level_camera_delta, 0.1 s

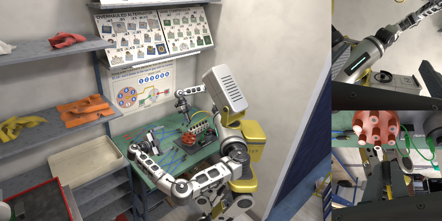R 164 843 1253, 34 83 -45, 66 13 74, 14. L -5 699 875, 72 13 68, -39 -74 55, 110. Base. Camera 1043, 0 52 86, 100 1 0

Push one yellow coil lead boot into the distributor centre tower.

R497519471499506481487 L500500500 B500500500
